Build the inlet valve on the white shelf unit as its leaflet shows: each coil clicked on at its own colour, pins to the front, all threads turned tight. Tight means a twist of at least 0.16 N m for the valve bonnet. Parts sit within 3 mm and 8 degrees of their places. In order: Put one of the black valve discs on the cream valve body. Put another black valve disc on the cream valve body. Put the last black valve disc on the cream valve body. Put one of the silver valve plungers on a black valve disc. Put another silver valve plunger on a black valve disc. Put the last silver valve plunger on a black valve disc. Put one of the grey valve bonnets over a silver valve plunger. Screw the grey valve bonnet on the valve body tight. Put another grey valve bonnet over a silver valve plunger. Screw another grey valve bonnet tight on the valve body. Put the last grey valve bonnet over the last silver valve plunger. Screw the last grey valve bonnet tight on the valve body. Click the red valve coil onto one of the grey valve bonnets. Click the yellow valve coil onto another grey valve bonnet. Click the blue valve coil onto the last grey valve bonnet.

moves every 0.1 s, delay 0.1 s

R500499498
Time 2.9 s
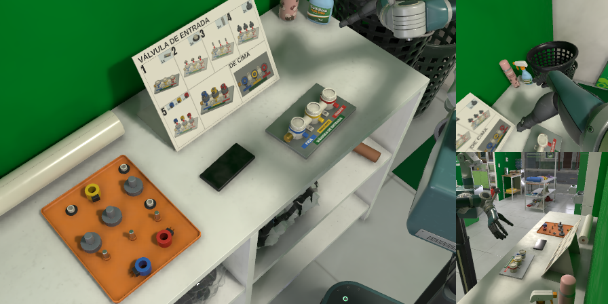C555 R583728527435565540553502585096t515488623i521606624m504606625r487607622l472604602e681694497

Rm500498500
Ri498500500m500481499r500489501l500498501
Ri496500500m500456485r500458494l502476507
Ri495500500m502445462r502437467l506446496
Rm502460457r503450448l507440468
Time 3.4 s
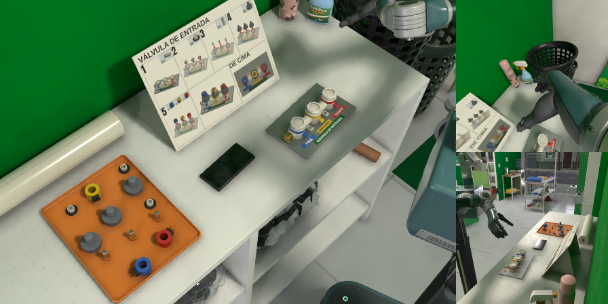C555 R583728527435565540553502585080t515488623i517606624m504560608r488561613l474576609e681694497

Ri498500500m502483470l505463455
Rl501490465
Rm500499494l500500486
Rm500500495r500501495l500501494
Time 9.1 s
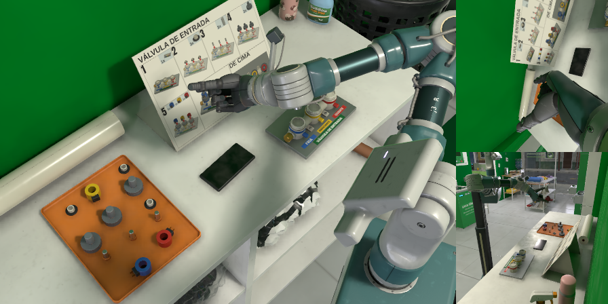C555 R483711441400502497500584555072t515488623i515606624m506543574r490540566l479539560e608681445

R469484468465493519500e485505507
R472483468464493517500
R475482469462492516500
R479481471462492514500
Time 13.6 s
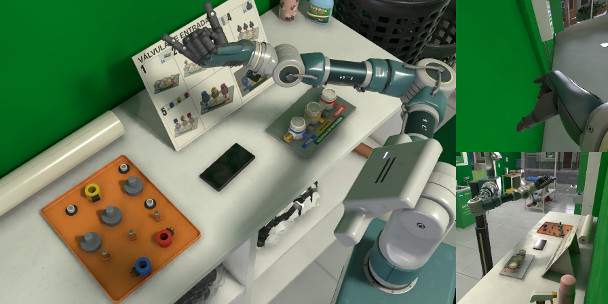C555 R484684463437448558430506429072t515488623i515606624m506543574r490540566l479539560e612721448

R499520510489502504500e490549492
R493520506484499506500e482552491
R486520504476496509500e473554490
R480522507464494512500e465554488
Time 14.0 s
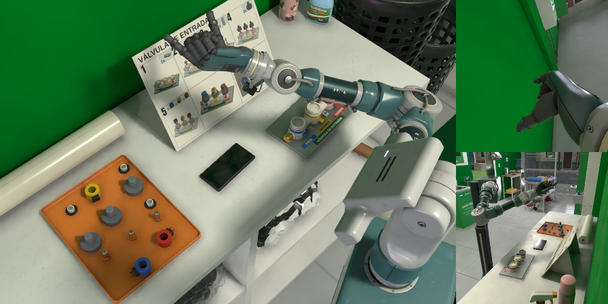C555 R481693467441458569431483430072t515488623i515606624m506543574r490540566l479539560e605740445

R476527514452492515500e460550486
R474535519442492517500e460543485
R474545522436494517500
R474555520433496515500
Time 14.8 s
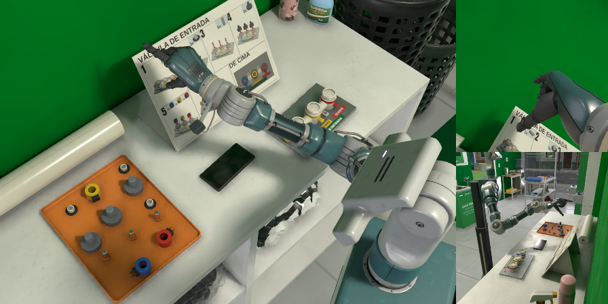C555 R459739478430555545463418543072t515488623i515606624m506543574r490540566l479539560e577766432

R482561484446505506500e480511488
R484554478452505503500e481509489
R487546475458505501500e483507490
R490539475465505500500e486506491
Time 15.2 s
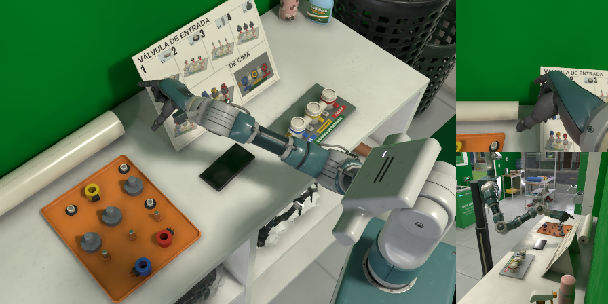C555 R452763468428569504472465589072t515488623i515606624m506543574r490540566l479539560e569771427

R492531477472504499500e488504493
R494522480478503499500e490503495
R496514485485502499500e493501497
R498508491491501499500e496500499
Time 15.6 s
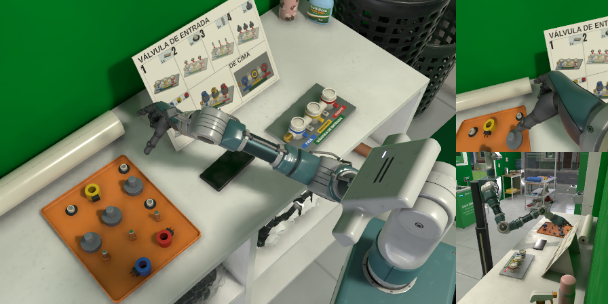C555 R449774459429568485476497597072t515488623i515606624m506543574r490540566l479539560e565773424

R500503496e498499500
Re499499501
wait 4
R500498499
hold
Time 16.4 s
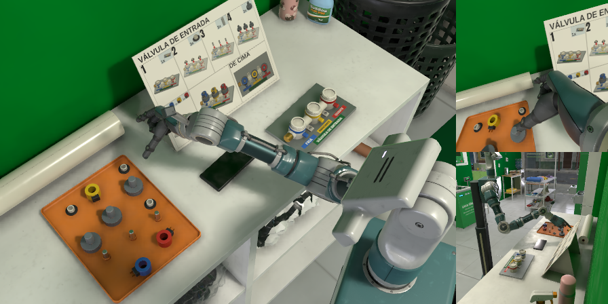C555 R449775459429568483477500597072t515488623i515606624m506543574r490540566l479539560e565773424

hold
hold
R501502499t500505501i500495501
R501504499t500511502i500490502
R501506499t500512501i500488501
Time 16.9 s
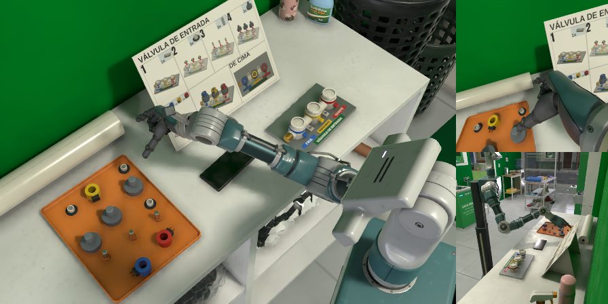C555 R449775459429568483477500597067t515491624i515602625m506543574r490540566l479539560e565773424

R500507498t500512500i500487500
R500508498t500510500i500489500
R501507498t500511500i500488500
R500506499t500512500i500488500
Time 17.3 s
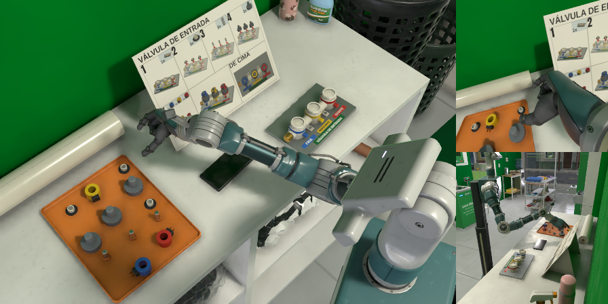C555 R449779459429568483476500597044t515506625i515586625m506543574r490540566l479539560e566774423

R500506499t500511500i500488500
R498507498t500510500i500490500
R498507498t500509500i500495500
R497506498500501499500t500501499i500495499
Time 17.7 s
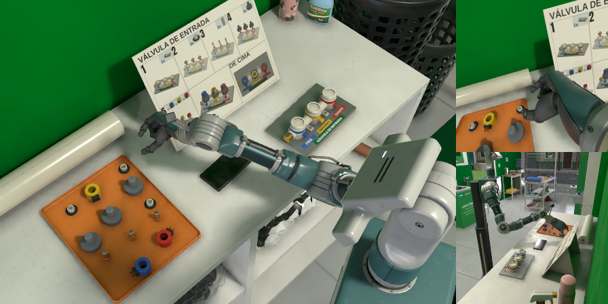C555 R448782459429568483476500597023t515519625i516572626m506543574r490540566l479539560e565775422

R497505498t501514497i502482496m500500498r500500498l500500498
R496505498501500499500t500500499i499500500m500501500r500500499l501500500
R497505499t501511498i501492498m500500499r500500499l500500499
R497505499t499496502i498508502m500500501r500500501l500500501
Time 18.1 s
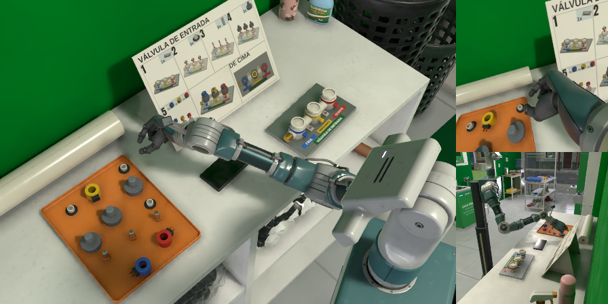C555 R446784459430569483477500597012t516527623i516564624m506544573r490540565l479539559e564775421

R497506498500500499500t499497501
R497506498m500500501
R497506498t500498500i500503500
R497506498500500499500
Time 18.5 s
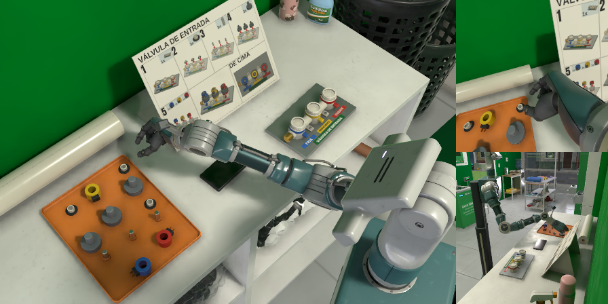C555 R445787459431570483477500597017t515524624i515568626m506544574r490540566l479539560e562775420

R496506498
R496506498501500499500
R497506498
R497505498
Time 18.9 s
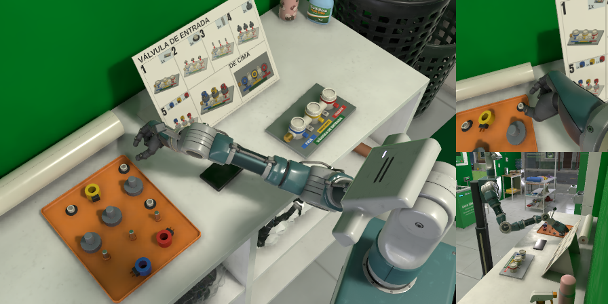C555 R443790458432571484477500597018t515524624i515570625m506544574r490540566l479539560e561775419

R497505498500500499500
R497505498
R497505499
hold
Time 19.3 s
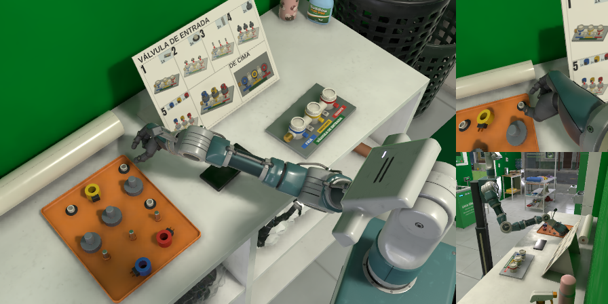C555 R442793458432572483477500597018t515524624i515570625m506544574r490540566l479539560e559776418

hold
hold
R498503498
R494507497
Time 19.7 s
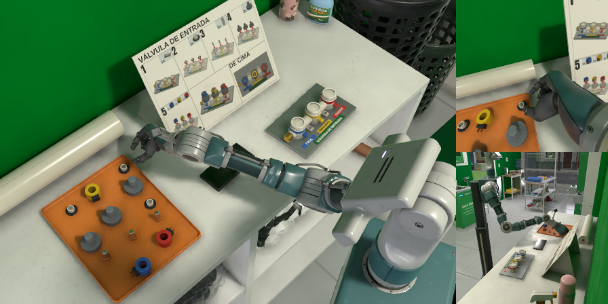C555 R441794458432572484477500597018t515524624i515570625m506544574r490540566l479539560e559776418

R489512496e489499497
R486515495e487499496
R486516495e486499495
R489515496e488500494
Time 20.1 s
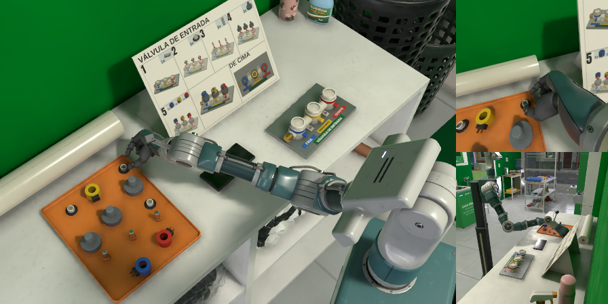C555 R436800457432572483476500597018t515524624i515570625m506544574r490540566l479539560e554775416

R492513496e490500495
R495510497e492500496
R496507498e494499498
R498505499
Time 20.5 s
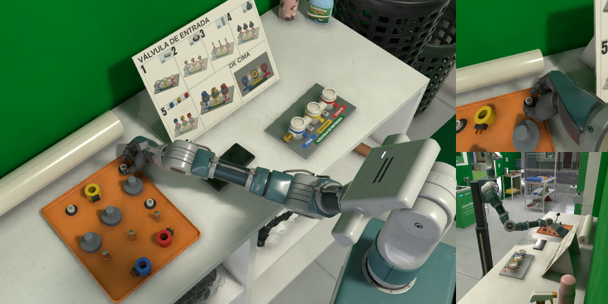C555 R433805456432572483476500597018t515524624i515570625m506544574r490540566l479539560e551776414

hold
hold
hold
R501500498
hold
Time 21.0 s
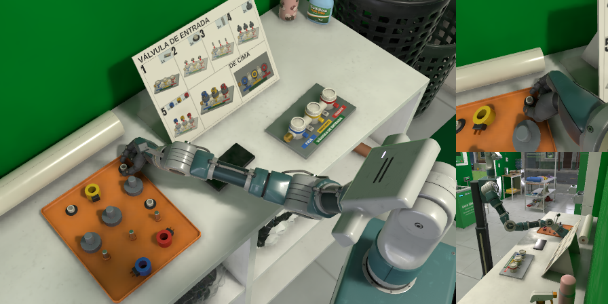C555 R433805456432572483476500597018t515524624i515570625m506544574r490540566l479539560e551776414

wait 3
R500499498t500503500i500498500
Rt500505500i500496500
Rt500505500i500496500
Rt500504500i500495500
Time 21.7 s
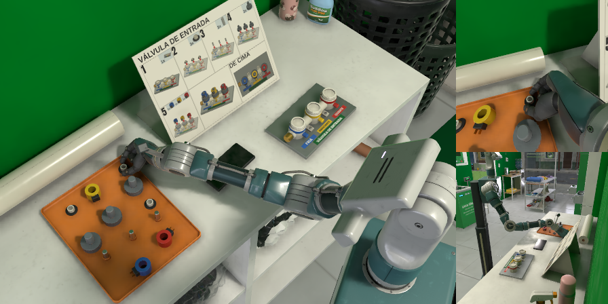C555 R433806456432572483476500597012t515528624i516567625m506543574r490540566l479539560e551776414

Rt500504500i500495500
Ri500495500
Rt500503500i500495500
Rt500499500i500498500
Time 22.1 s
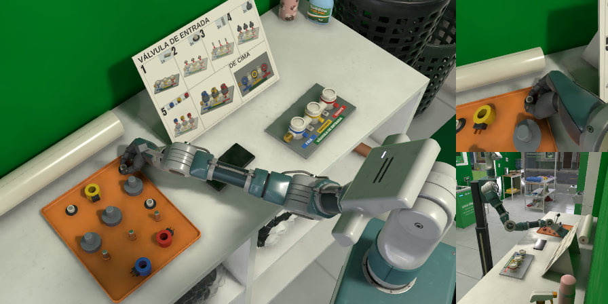C555 R433805456432572483476500597007t515531624i516562626m506544574r490540566l479539560e551776414

Rt500504499i500496499m500500499r500500499l500500499
Rm500500497r500500497l500500498
R501498499t500506499i500495499l501500497
R501494499i501495499m500500497r500500497
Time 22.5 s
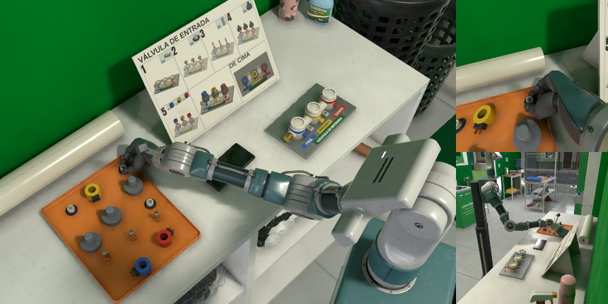C555 R433805456432572483476500597006t515531624i515561626m506544572r490540564l479539558e551776414

R502488499500501500500m500500497r500501498l500501498
R506480499500502500500i501495498r500501498
R514475501500503500500
R529478505500505500500
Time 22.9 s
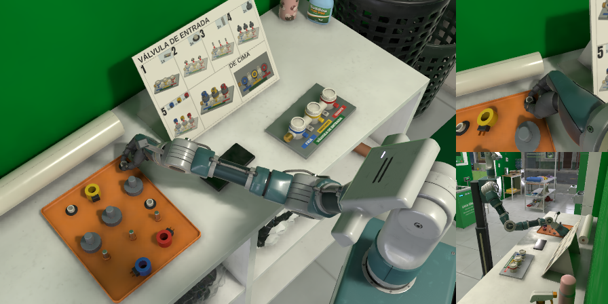C555 R435798456432572485479500598006t515532625i516561626m506544569r490541561l478540556e553776415

R543484508500508500500
R553490510500510500500e540509502
R555491510500511500500e542507501
R556492511500512500500e541506499
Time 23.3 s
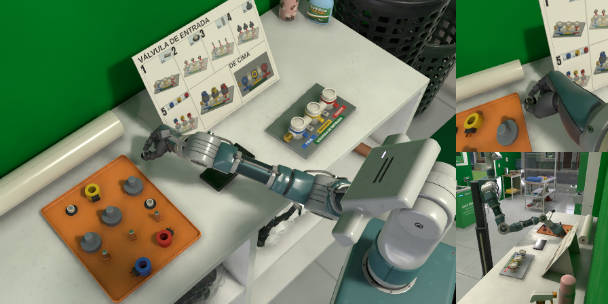C555 R455793461431572494492500600006t515532625i516561625m506544569r490541561l478540556e568779415

R556492511500512500500e540504497
R556493511500512500500e540503496
R556492511500511499500
R555493511500511499500
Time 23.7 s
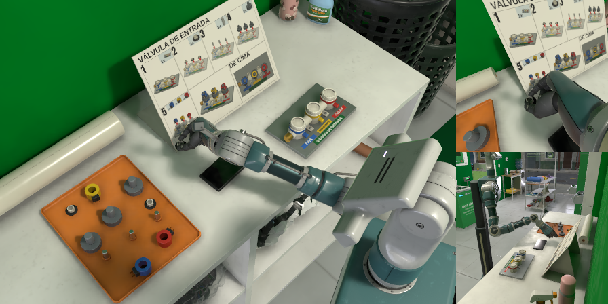C555 R478790467431572506509500600006t515532625i516561625m506544569r490541561l478540556e585781414

R555492511500512500500
R556493511500512500500e537497490
R556493511500512500500e537495491
R556492512500512500500
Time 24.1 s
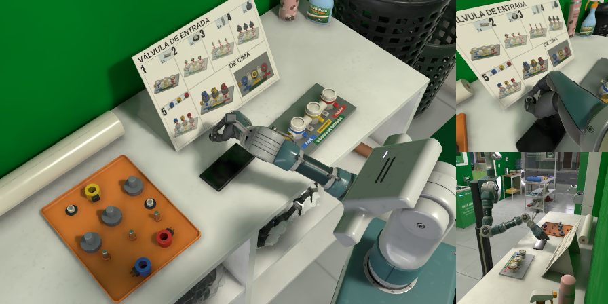C555 R501787473433572517525500597006t515532625i516561625m506544569r490541561l478540556e600780410

R556492512500512500500
R555492512500511500500
R555493511500512500500e530493485
R554493511500512500500
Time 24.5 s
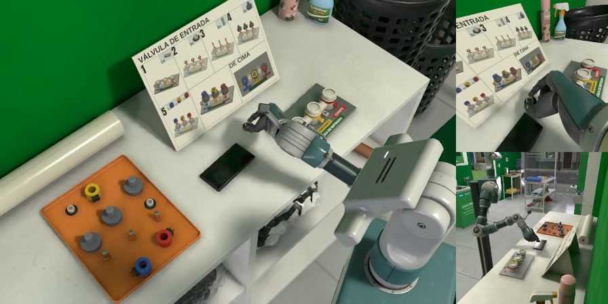C555 R524784478436572528541501591006t515532625i516561625m506544569r490541561l478540556e613778404

R552493511500511499500
R547493510500510499500
R542494509500509500500e517495487
R535498507500508500500e515495488
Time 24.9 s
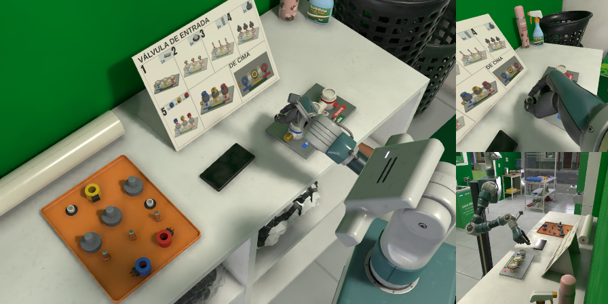C555 R544781484441572537554501584006t515532625i516561625m506544569r490541561l478540556e622776398

R529502506501507500500e512496489
R520508504e507500489
R511513502500503500500e503502490
R504513500
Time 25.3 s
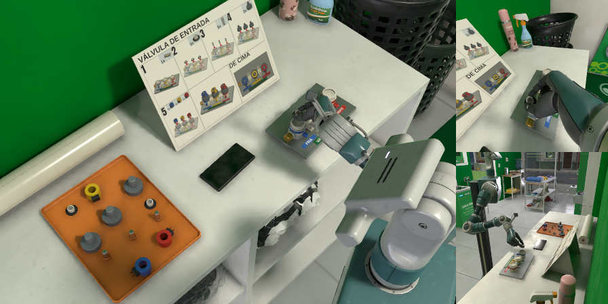C555 R554784486444572541559501581006t515532625i516561625m506544569r490541561l478540556e626775393

R500510499
hold
R499501499
hold
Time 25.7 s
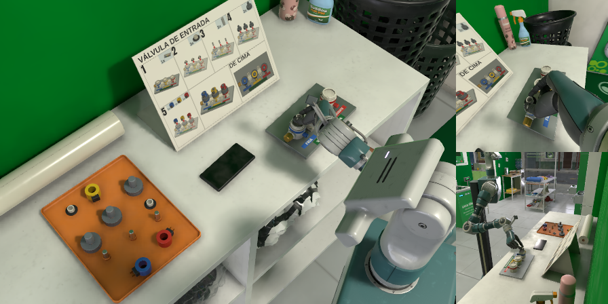C555 R554787486444572541560501580006t515532625i516561625m506544569r490541561l478540556e625776392

hold
hold
hold
hold
R499500499
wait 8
R500500499501500500500
R500501500504500501500
R500502499506500501500
R501502499507500501500
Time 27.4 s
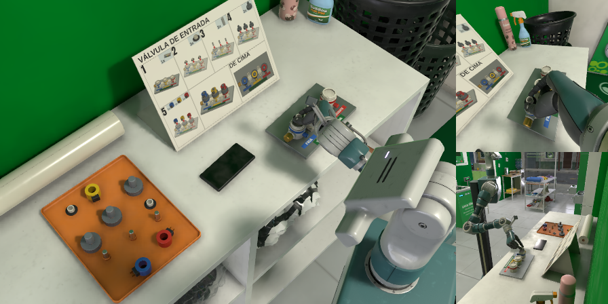C555 R554787486443570544560499580006t515532625i516561625m506544569r490541561l478540556e625777389

R501503499505500501500
R500504499503500501500
R499505499
R499504499
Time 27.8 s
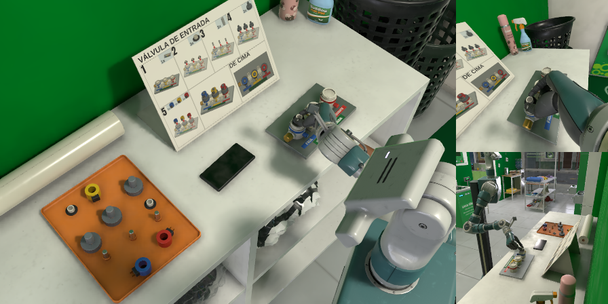C555 R554788486442566548560494580006t515532625i516561625m506544569r490541561l478540556e624778386

R500504499
R500503499
R500503499
R499503499
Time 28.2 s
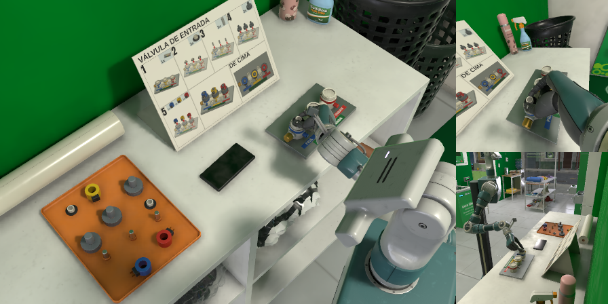C555 R554790486442566548560494580006t515532625i516561625m506544569r490541561l478540556e624778385

R499503499
R500502499t501505498i500497499m500500499l501500499
R500499499
hold
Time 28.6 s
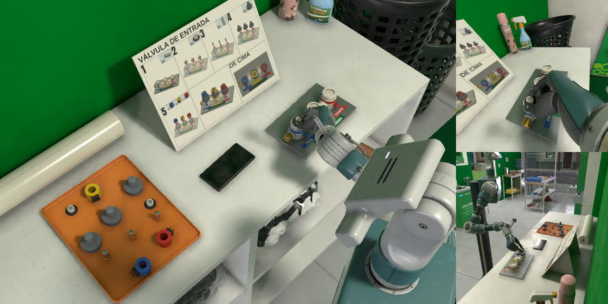C555 R554791486442566548560494580005t516532624i516561625m506544569r490541561l479540555e624779384

R499498500
hold
hold
hold
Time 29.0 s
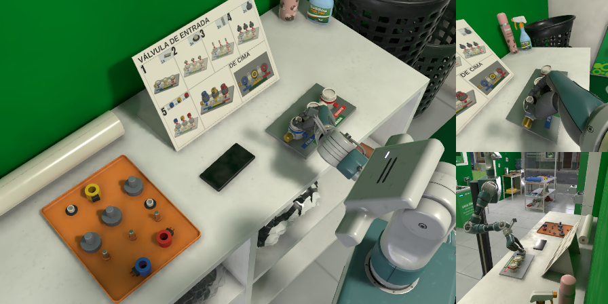C555 R554791486442566548560494580006t516532624i515561625m506544568r490541561l479540555e623779385

Rt500503500i501497500
Rt500501500i500499500
Rt500499500i500501500
Rt500499500i499502500
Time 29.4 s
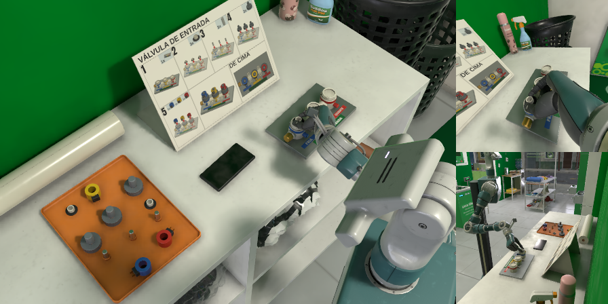C555 R554791486442566548560494580007t516531624i516562626m506544568r490541561l479540555e623779385

Rt500498500i499503500
Rt500497500i500503500
Rt500496500i500505500m500500501r500500501l500500501
Rm500500502r500500502l500500502
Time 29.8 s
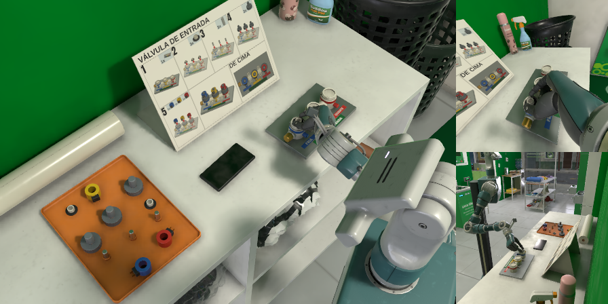C555 R554791486442566548560494580012t516528624i515565626m506544568r490541561l479540555e623779385

Rm500500502r500499503l500499503
Rm500500502r500500502l500499503
R500498499t500498500i500501500m500500502r500500502
R500494499m500500502r500500502
R499488498i500501499m500500502l500500501
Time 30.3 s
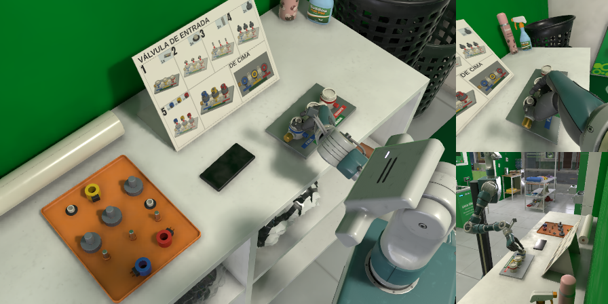C555 R554790486442566548560494580015t516526624i515568626m506544571r491540565l479539559e624779385

R498479498500499500500m500500502
R493474495500498500500i500501500m500500502
R480479488500493500500e503494515
R467489481499489499500e501496514
